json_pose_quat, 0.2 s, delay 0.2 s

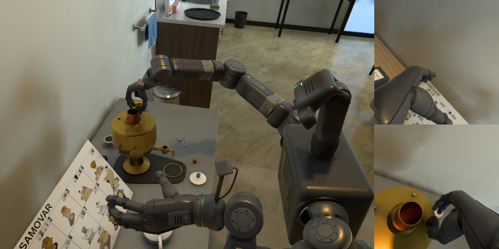R 659 -314 288, 0 1 -100, 94 -35 0, 38, tips 15 20 124, 23 73 125, 6 73 125, -10 40 66, -21 39 59. L 492 242 465, 73 -64 -24, -66 -75 -1, 96, tips 15 12 123, 21 -106 124, 4 -106 125, -13 -107 122, -28 -104 102. Base. Camera 362 611 921, 8 -80 -60, -99 -14 6
{"right": {"position": [0.659, -0.314, 0.288], "rotation": [0.003, -0.822, -0.570, 0.000], "gripper": 0.038, "thumb": [0.015, 0.020, 0.124], "index": [0.023, 0.073, 0.125], "middle": [0.006, 0.073, 0.125], "ring": [-0.010, 0.040, 0.066], "little": [-0.021, 0.039, 0.059]}, "left": {"position": [0.492, 0.242, 0.465], "rotation": [0.214, 0.736, -0.277, 0.579], "gripper": 0.096, "thumb": [0.015, 0.012, 0.123], "index": [0.021, -0.106, 0.124], "middle": [0.004, -0.106, 0.125], "ring": [-0.013, -0.107, 0.122], "little": [-0.028, -0.104, 0.102]}, "base": [0.000, 0.000, 0.000]}

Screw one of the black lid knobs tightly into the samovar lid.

{"right": {"position": [0.659, -0.313, 0.320], "thumb": [0.015, 0.020, 0.125], "little": [-0.021, 0.038, 0.059]}, "left": {"rotation": [0.215, 0.736, -0.277, 0.579]}}
